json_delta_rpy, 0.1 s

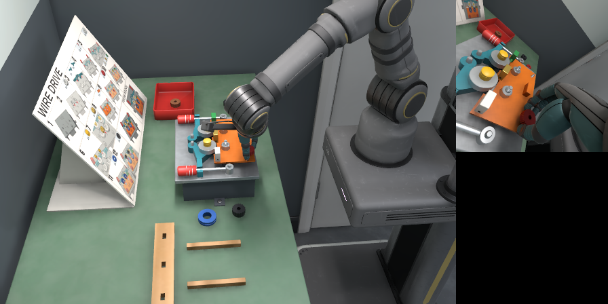R 400 71 924, 0 0 -100, -31 -95 0, 23, tips 12 20 104, 21 55 105, 4 56 104. Base. Camera 507 832 1583, -6 -75 -66, -100 8 0

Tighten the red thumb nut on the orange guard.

{"arm": {"position": {"x": 0.2, "y": 0.4, "z": -0.2}, "rotation": {"roll": 0.0, "pitch": 0.0, "yaw": 12.7}, "grip": 0.35}}
